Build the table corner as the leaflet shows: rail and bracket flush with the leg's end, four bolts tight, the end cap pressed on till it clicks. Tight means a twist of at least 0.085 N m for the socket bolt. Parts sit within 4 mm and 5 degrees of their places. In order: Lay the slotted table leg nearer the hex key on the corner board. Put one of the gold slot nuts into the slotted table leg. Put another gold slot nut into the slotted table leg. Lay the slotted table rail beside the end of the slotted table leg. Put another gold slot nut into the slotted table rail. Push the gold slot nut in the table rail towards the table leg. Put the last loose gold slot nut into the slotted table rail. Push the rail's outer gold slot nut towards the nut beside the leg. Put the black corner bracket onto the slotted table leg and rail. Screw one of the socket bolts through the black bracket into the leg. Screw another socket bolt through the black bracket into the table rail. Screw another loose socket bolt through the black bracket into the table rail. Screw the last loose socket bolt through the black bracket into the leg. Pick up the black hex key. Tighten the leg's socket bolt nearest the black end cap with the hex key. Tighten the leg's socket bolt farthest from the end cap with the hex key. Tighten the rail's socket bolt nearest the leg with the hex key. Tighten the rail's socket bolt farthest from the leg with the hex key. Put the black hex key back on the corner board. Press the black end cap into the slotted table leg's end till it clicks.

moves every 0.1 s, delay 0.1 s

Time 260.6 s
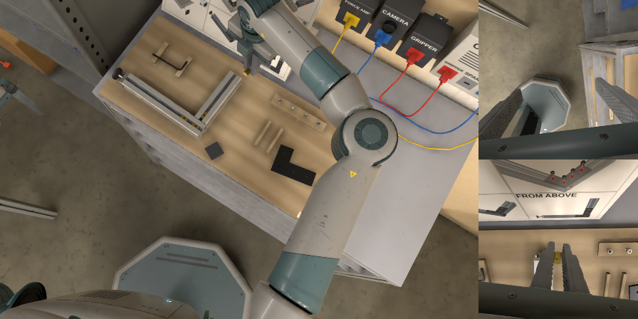C576 R506739371498600497578500437014e552672301 L378709314500600500556500583128e304673290

R494507503
hold
hold
hold
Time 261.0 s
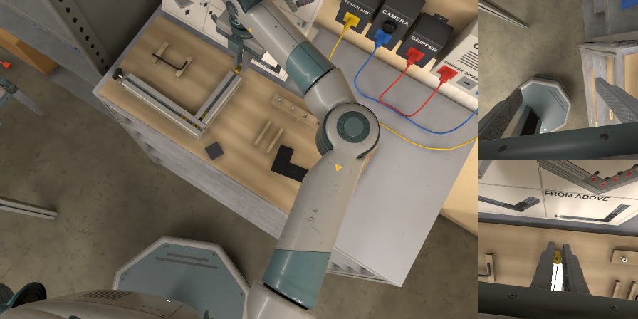C576 R503741372498600498581500441014e550674302 L378709314500600500556500583128e304673290

hold
R500504498500499501500
R500508498501499501500
R500509497
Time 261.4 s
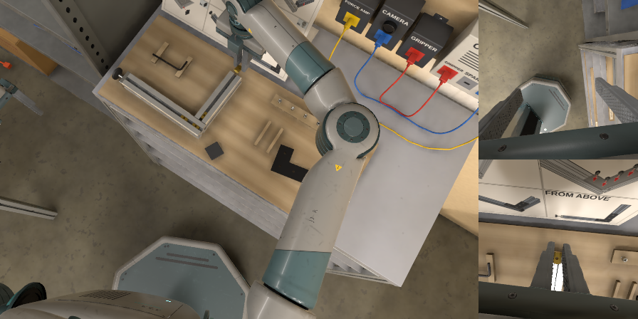C576 R503742372497600498581501442014e551674302 L378709314500600500556500583128e303673290

R500507497
R499504496
hold
R500500497501500500500
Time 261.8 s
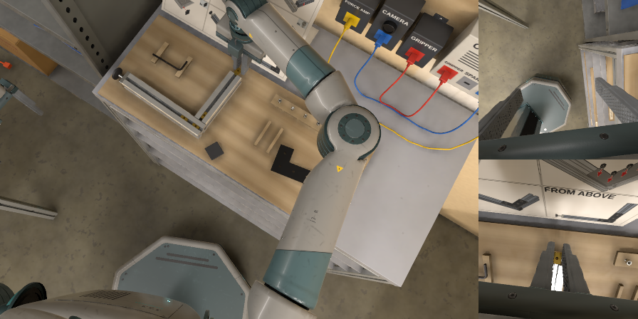C576 R502745372497600498582501442014e551676301 L378709314500600500556500583128e304673290

R500500498503500499500
R500499498507500496500
R499498498511500493500
R499497497512500492500
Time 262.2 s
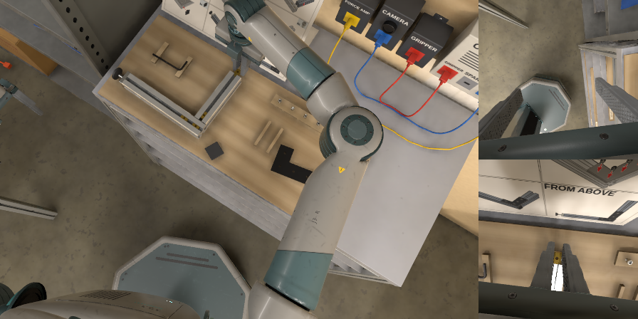C576 R502744371500600503582502442014e554675300 L378709314500600500556500583128e304673290

R498497496510499493500
R498498494507500495500
R498498494504500497500
R498499495
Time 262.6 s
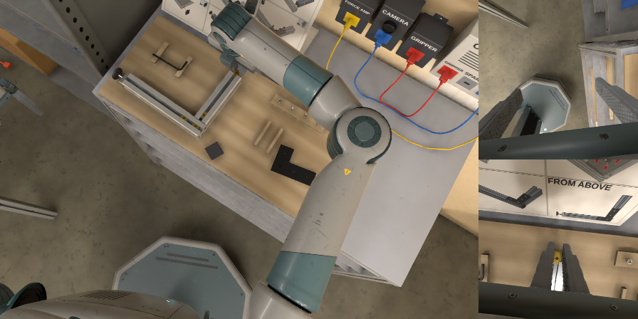C576 R501744370508599515582502443014e556673299 L378709314500600500556500583128e304673290

hold
hold
hold
hold
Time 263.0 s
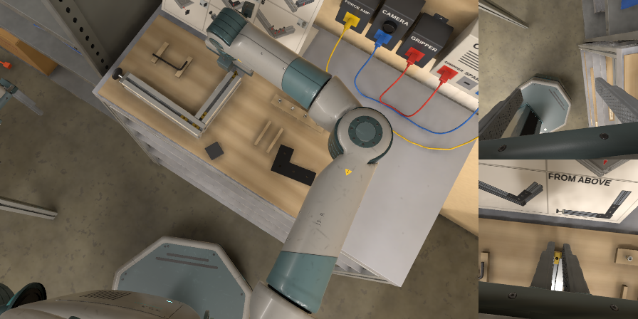C576 R501744370509598515582502443014e556672299 L378709314500600500556500583128e304673290

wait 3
R501500499
hold
hold
R501500499501500500516
hold
hold
R501498499500500500500
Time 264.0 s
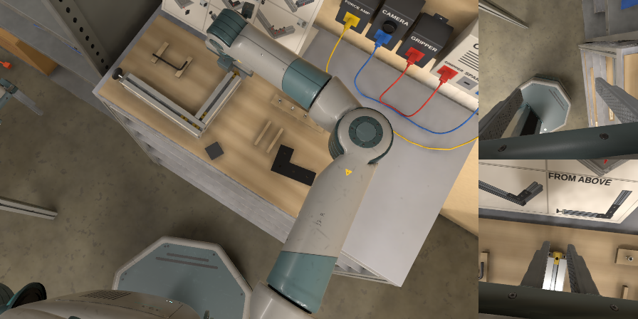C576 R501744370509598516582502443030e556673299 L378709314500600500556500583128e304673290

R502498499500500501500
R502499499499500504500
R503500500499499510500
R505500501499499516500
R507500502500499521500
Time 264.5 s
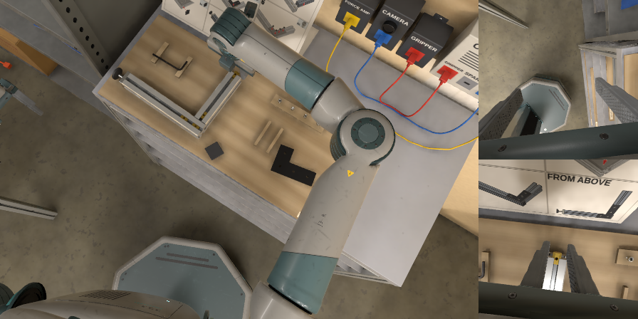C576 R501744370502599515582507443030e560675297 L378709314500600500556500583128e304673290

R507500501501499523500
R506499500505499522500
R506500498509499521500
R506500496511499520500
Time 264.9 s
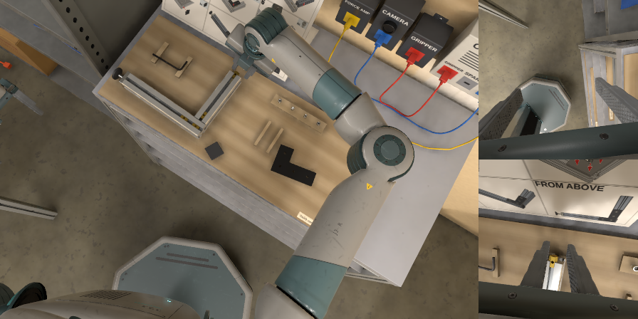C576 R503744371477596518578529445030e571682289 L378709314500600500556500583128e303673290

R506501496511500518500
R505500496509500514500
R502499496506500509500
R498498494504500505500
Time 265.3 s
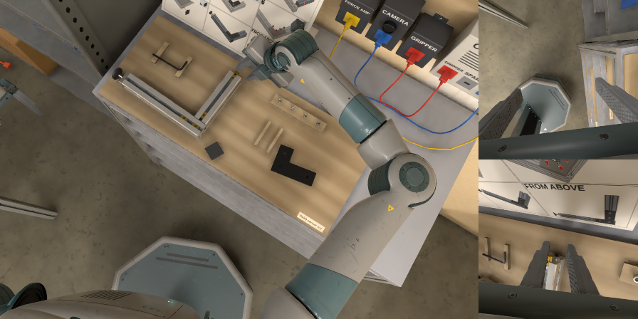C576 R505745370459587529571550450030e581689279 L379709313500600500556500583128e303673290

R495498493
R495499492
R495498492
R497499493
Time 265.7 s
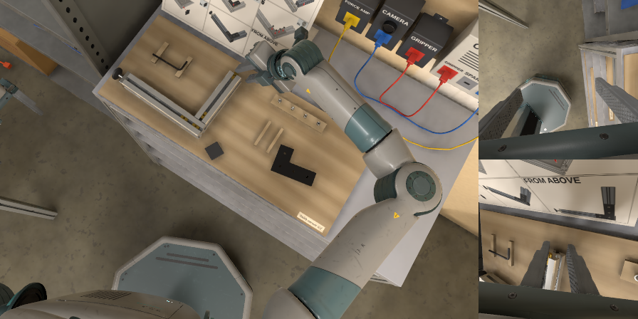C576 R504744368457585531569553451030e583690277 L378709314500600500556500583128e304673290

hold
hold
hold
R500499499
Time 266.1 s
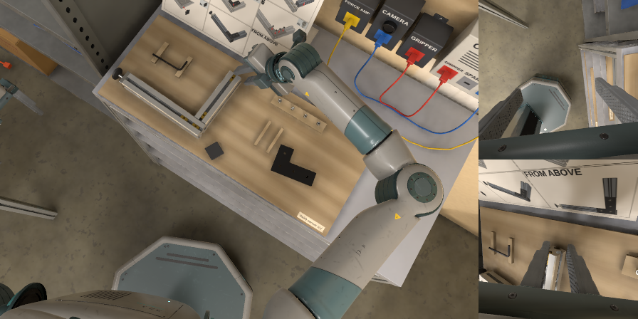C576 R503744367457585531569553451030e583690277 L378709314500600500556500583128e304673290

hold
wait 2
R497499495
R494499490e501498499
R490499485e502498498
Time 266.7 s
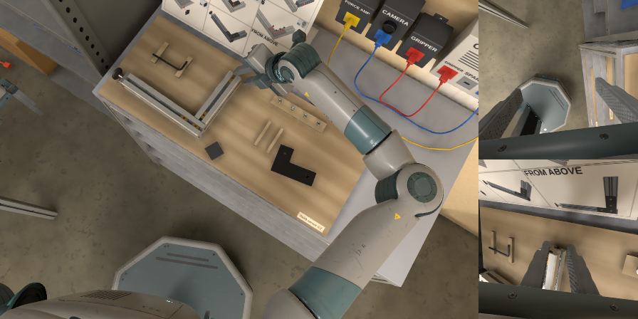C576 R503744366457585531569553451030e583690277 L378709314500600500556500583128e304673290

R489499482e502498498
R487499481e502500498
R487499480e502500498
R487499480e501500499
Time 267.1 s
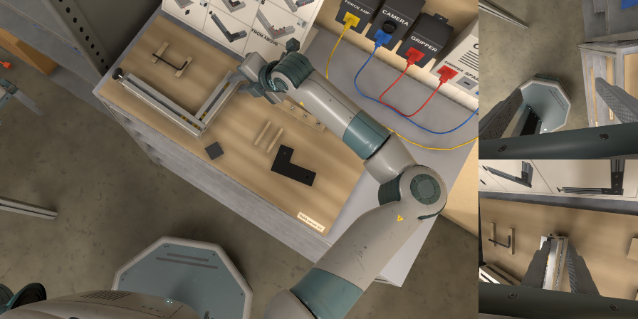C576 R498744360457585531569553451030e585689276 L378709313500600500556500583128e303673290

R487499480
R487499481
R487499481
R488499481
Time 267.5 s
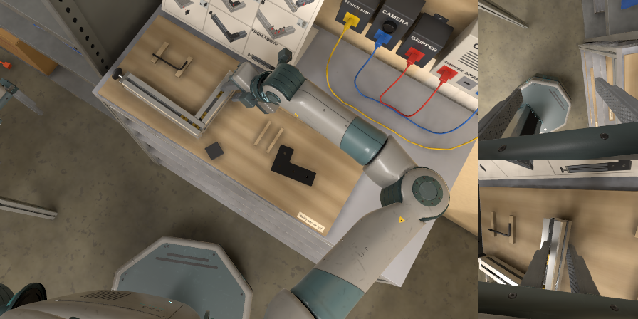C576 R494744353457585531569553451030e585689275 L378709314500600500556500583128e304673290

R489499482
R492499486
R494499491
R497499495
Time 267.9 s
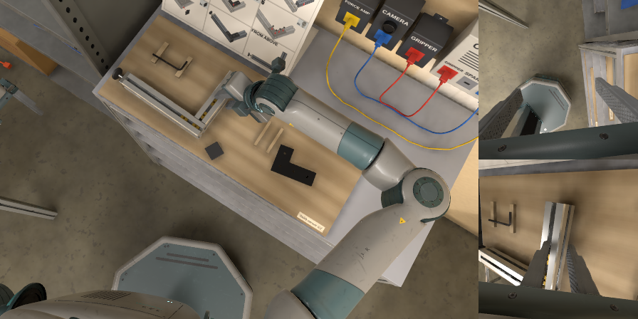C576 R490744349457585531569553451030e586689274 L378709314500600500556500583128e304673290

hold
hold
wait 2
R501494500
R502489500
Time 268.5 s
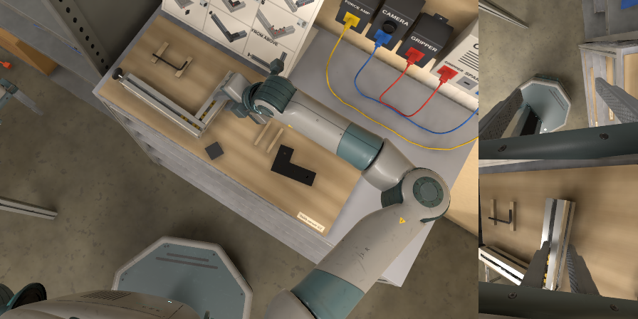C576 R490744348457585531569553451030e586689275 L378709314500600500556500583128e304673290

R503484499500501500500
R505484496499503499500
R511487489497509497500
R519491480496516495500
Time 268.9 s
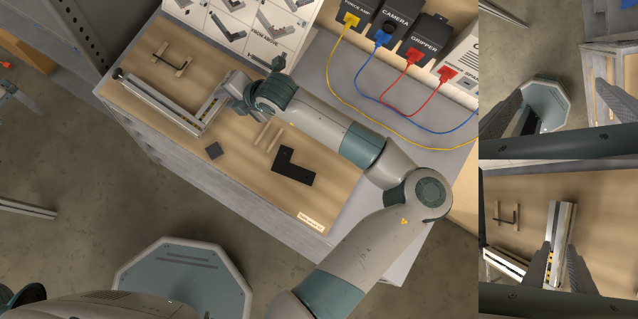C576 R491740348458585531568552449030e586686274 L378709314500600500556500583128e304673290

R530496469493524493500
R538498461491530491500e512483487
R543499457488534491500e512481487
R544499455487536492520
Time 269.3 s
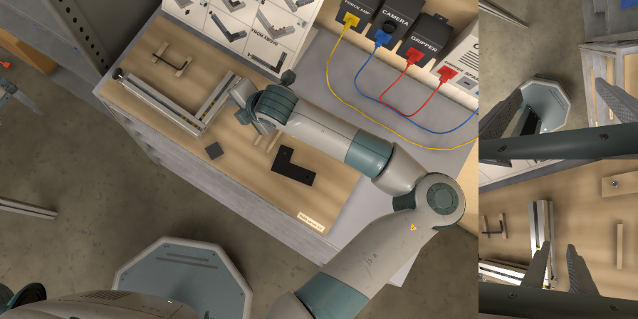C576 R501738338474591534555542428030e591680269 L378709313500600500556500583128e304673290

R545500455485537493500
R545499454484537494500
R545499454484537496500
R545499454484537498500
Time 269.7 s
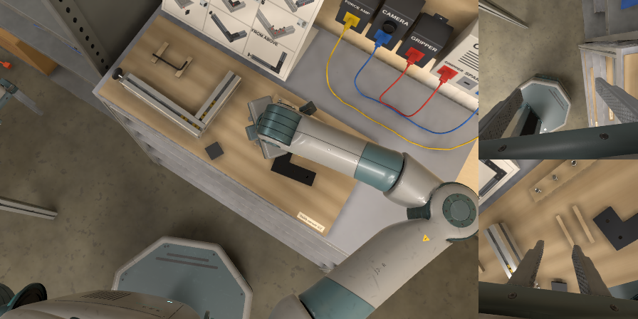C576 R516738323494597525520525405050e595676264 L378709314500600500556500583128e304674291

R545500455484537499500
R543501456484535501500e517495470
R536508462487530502500
R528516471490523502500
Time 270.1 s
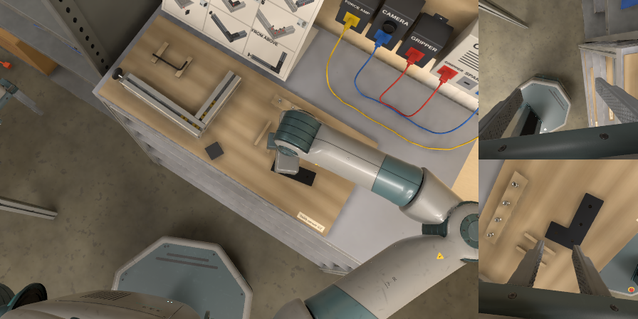C576 R531738308501600508478508403050e601675253 L379709314500600500556500583128e304673291

R517521481493514501500
R508520490496507501500 L500499499
R503513496
R500506498500501500500
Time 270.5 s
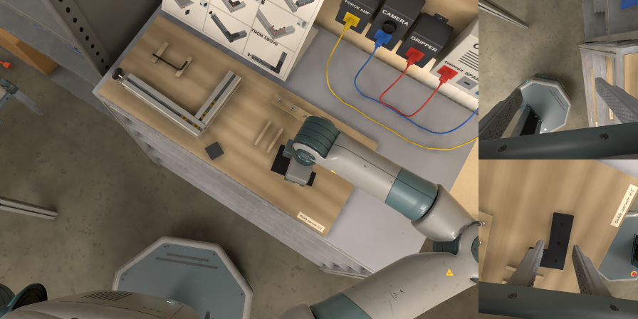C576 R536745302500600500462500407050e603678249 L379709313500600500556500583128e304673291

R500501499
hold
hold
hold
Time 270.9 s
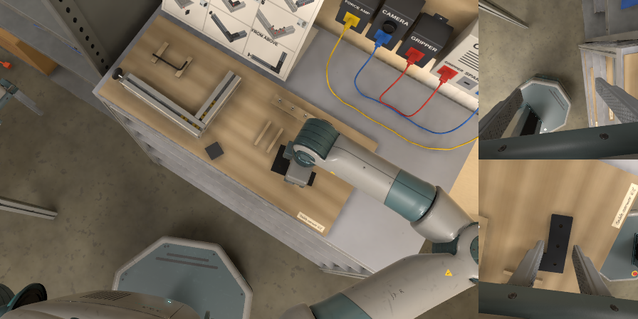C576 R536746301500600500462500408050e603679248 L379709313500600500556500583128e304673291

hold
hold
R499499500
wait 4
R500504499
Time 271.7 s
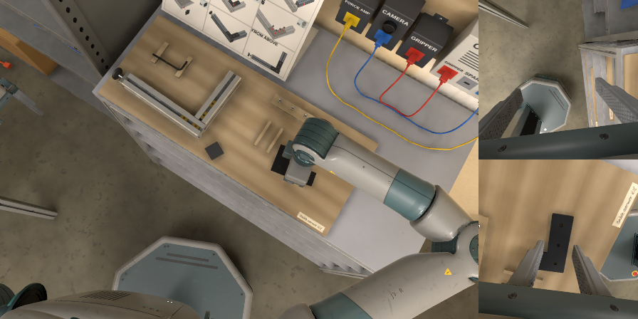C576 R536746302500600500462500408050e603679249 L379709313500600500556500583128e304673291

R501508499
R501512499
R501512499
R500509499
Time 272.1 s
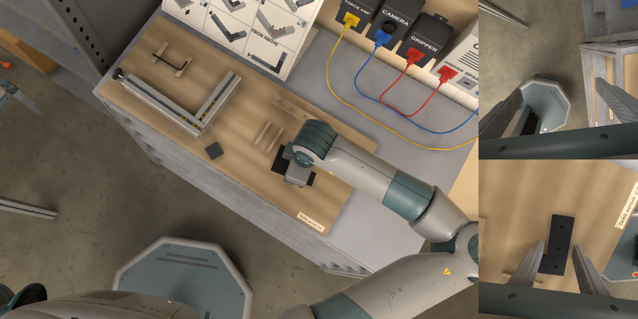C576 R537750302500600500462500408050e603680249 L379709313500600500556500583128e304673291

hold
hold
R500499499500500500460
R500499499500500500460
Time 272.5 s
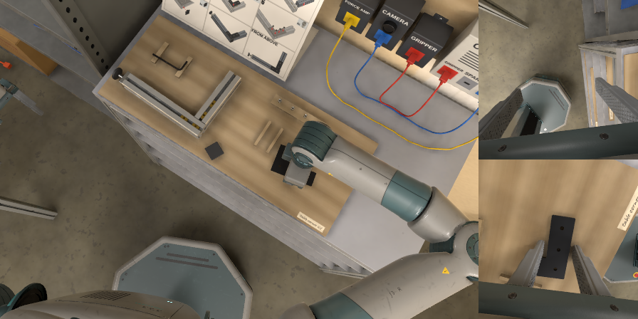C576 R536751302500600500462500408037e603681249 L379709313500600500556500583128e304673291

R500499499500500500463
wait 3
R500493499
R499485500500499500500
R493473503500496500500
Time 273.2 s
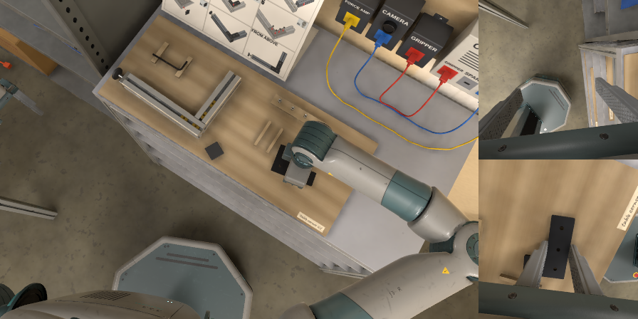C576 R537750302500600500462500408037e603680249 L379709313500600500556500583128e304673291

R485465508500490500500
R472466516500482500500
R460474524500474500500e472486547
R450485529500468500500e465491555
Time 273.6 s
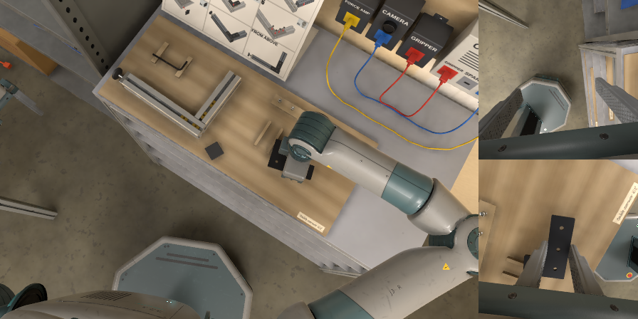C576 R531740305500600500475500403037e598676258 L379709313500600500556500583128e304673291

R445493533500464500500e460494557
R442497533500462500500
R441499534501461500500
R441499534501461500500
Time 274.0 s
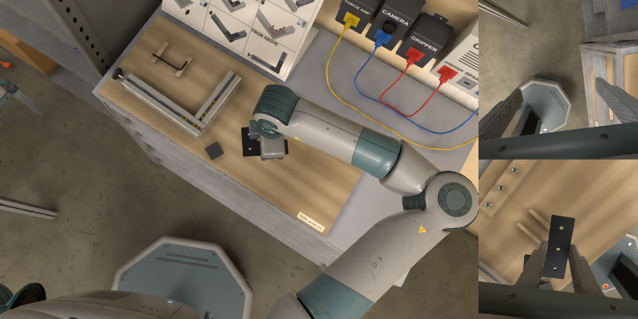C576 R512737317500600499517499401037e584674278 L378709314500600500556500583128e303673290

R442499535501462501500
R443499534501462501500
R444499533501463501500
R450500529501467501500
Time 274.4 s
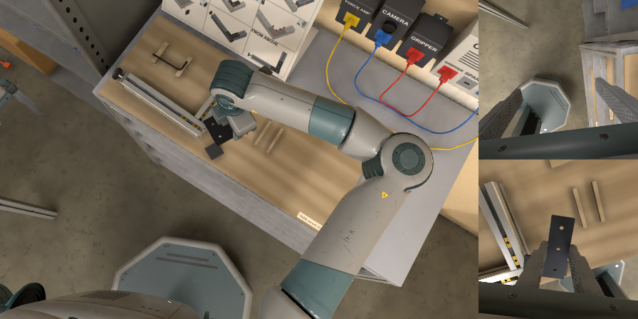C576 R492737329500600499559499419037e566675293 L378709314500600500556500583128e303673290

R459501524501473501500
R474505516501482501500
R486509508501490501500
R495508502
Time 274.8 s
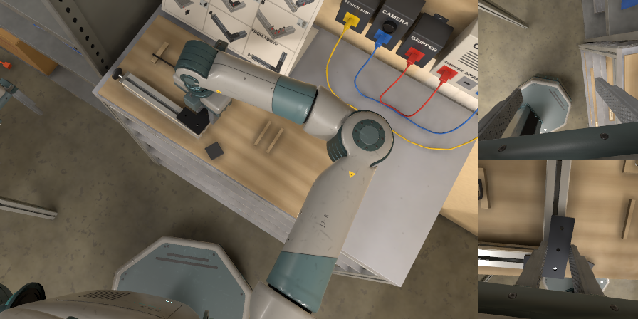C576 R480738337500600499579499439037e556675299 L378709314500600500556500583128e303673290

R499504500
hold
hold
R501500499
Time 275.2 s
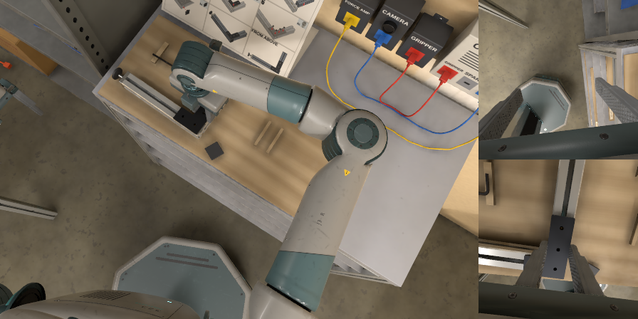C576 R478740338500600500581500442037e554677300 L378709313500600500556500583128e303673290

R501501499501500500500e500499501
R501502499e499498500
R501502499
hold
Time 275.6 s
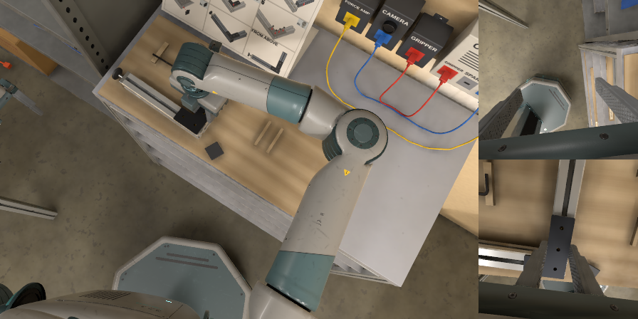C576 R478741338500600500581500442037e554676300 L378709313500600500556500583128e303673290

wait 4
R501499498
hold
R502499498
hold
hold
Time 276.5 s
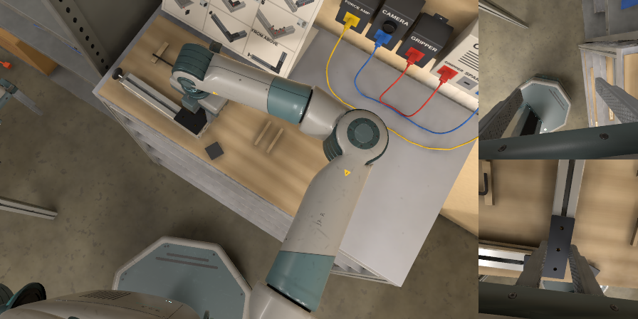C576 R479741338500600500581500442037e555676299 L378709313500600500556500583128e304673290

hold
R500499499500500500514
R500499499500500500513
hold
hold
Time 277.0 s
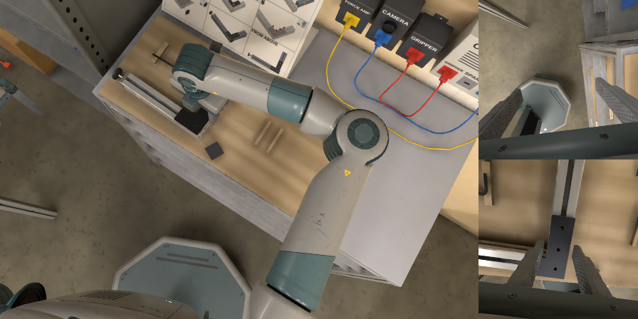C576 R478741338500600500581500442050e555676300 L378709313500600500556500583128e304673290

hold
R501494499
R501489499
R503484499500499500500
R507484500500497500500
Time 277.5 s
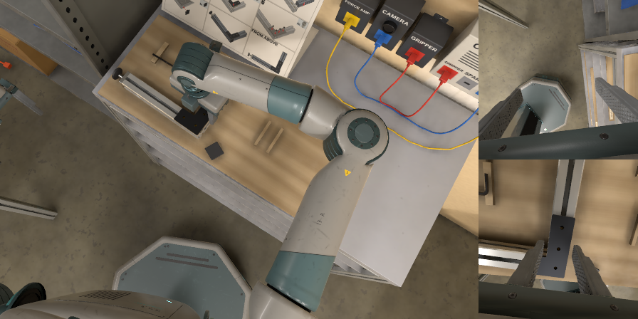C576 R478739338500600500581500442050e555675300 L378709314500600500556500583128e304673290

R519487503500491500500
R532492507500484500500
R550496511500476500500
R563498514500470500472
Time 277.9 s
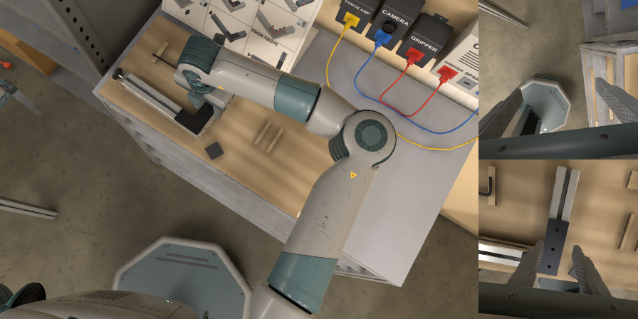C576 R485735340500600500588500452050e561673296 L378709313500600500556500583128e304673290

R571499515500465500500
R573499516500463500500
R571500516500464499500
R568502515501466499500
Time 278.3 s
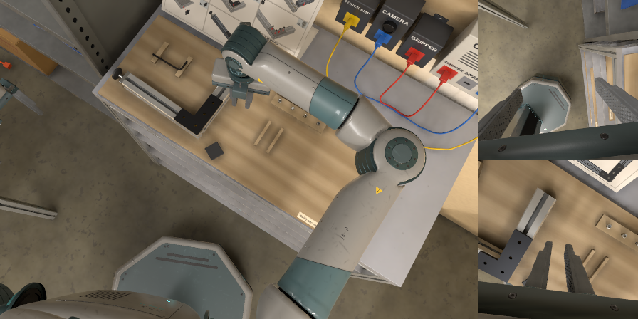C576 R509735345499600500600501491022e574675287 L378709313500600500556500583128e303673290

R556510512501472499500
R543518509501478499500
R525523505500487499500
R513521502500493499500
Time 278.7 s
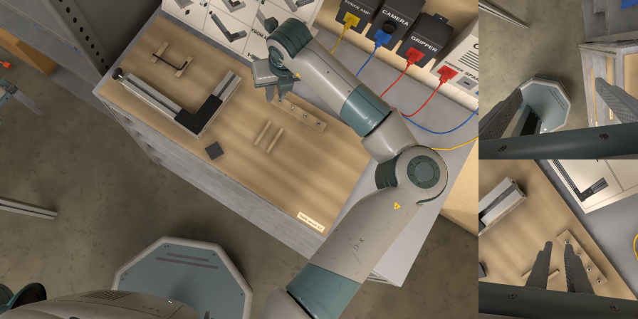C576 R527739349500600500597500523022e580678282 L378709313500600500556500583128e303673290

R504513500
hold
hold
R500499499
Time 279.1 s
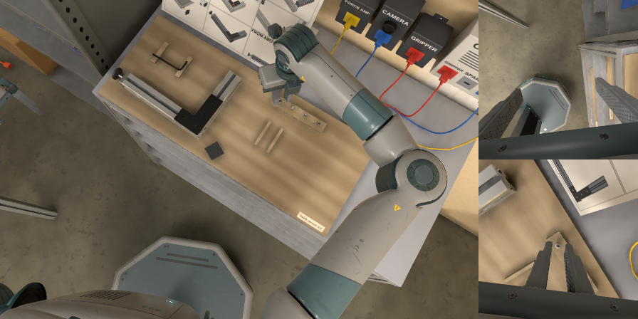C576 R529744349500600500596500527022e580679281 L378709314500600500556500583128e303673290

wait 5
R499499499
hold
hold
hold
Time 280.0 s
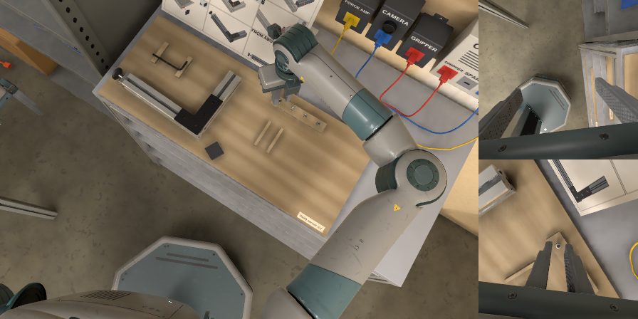C576 R529744350501600500596499527022e580679282 L378709313500600500556500583128e303673290

R501499499
hold
R501501499
R500505500
R500509500
R500511500500500501500
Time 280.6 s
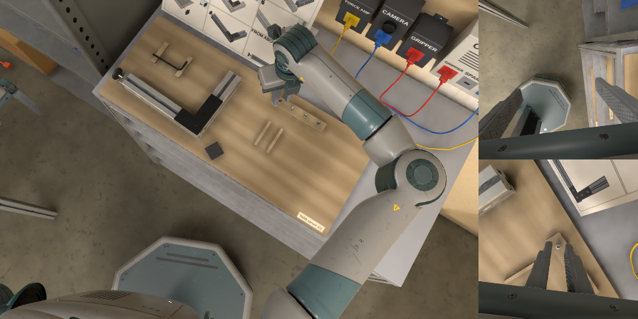C576 R529745350500600500596500526022e580680282 L378709313500600500556500583128e303673290

R501508500
hold
R501501499
hold
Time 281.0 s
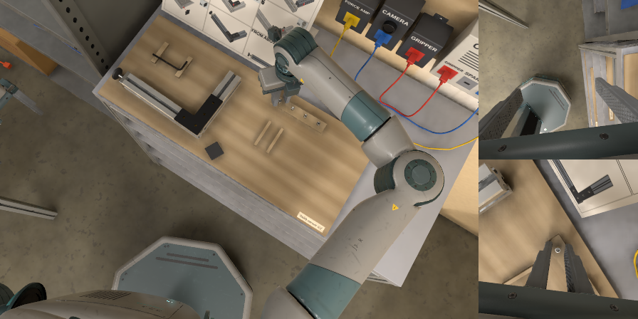C576 R529748350500600500596500526022e580681281 L378709313500600500556500583128e303673290

R500500499500500500478
hold
hold
hold
hold
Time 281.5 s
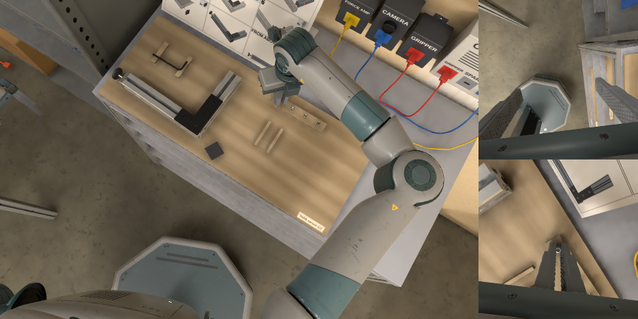C576 R529748350500600500596500526009e580681281 L378709313500600500556500583128e303673290

hold
R500494499
R500488498
R500480498
R497474497500499500500
R488468495500495500500
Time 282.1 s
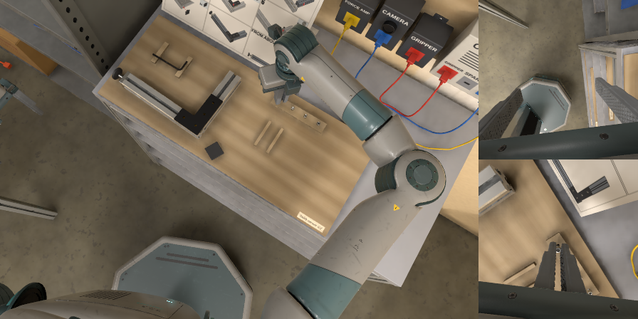C576 R529743350500600500596500527009e580679281 L378709313500600500556500583128e303673290

R476466491500490500500e490481509
R461473485500484500500e486483512
R450483480500479500500
R443493478500476500500
